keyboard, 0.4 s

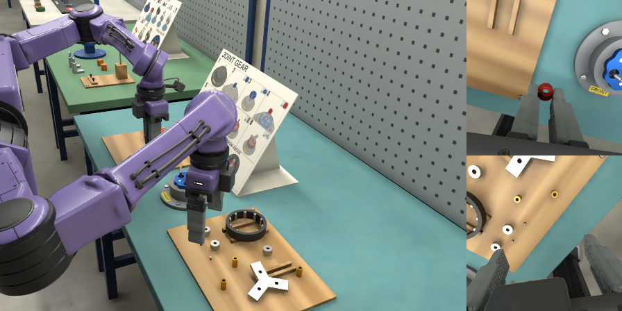R -22 499 655, 0 100 0, -28 0 -96, 94. L -180 529 1014, -1 100 0, 57 1 -82, 17. Base. Camera 1490, 3 48 88, 100 -6 0

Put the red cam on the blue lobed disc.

L> d43 s33 e32 x6
